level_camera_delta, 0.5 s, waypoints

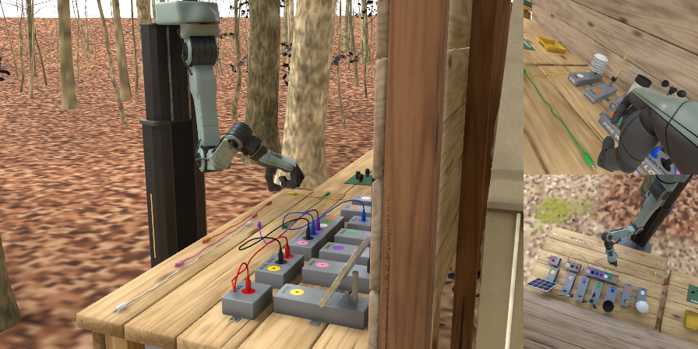R 77 489 1861, 14 97 18, 99 -14 -5, 17, tips 22 30 129, 23 79 130, 8 53 89, -13 48 80. Base. Camera 625, 0 23 97, 100 2 0

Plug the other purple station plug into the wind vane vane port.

R455585533548495504497t501502499i500500500m500500500r500501500 B500500500
